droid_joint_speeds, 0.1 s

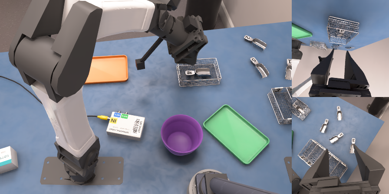R joints -40 -5 124 58 53 89, 340 -353 937, 41 44 -80, 78 -63 6, 75. L joints 33 6 117 21 56 -40, 352 22 903, 11 -74 -66, 99 11 5, 36. Camera -142 140 1477, 54 1 -84, 0 -100 -1

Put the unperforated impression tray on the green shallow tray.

[0.00, 0.00, 0.00, 0.00, 0.00, 0.00, 0.00, 0.00, 0.07, 0.00, -0.02, -0.05, -0.05, 0.52]
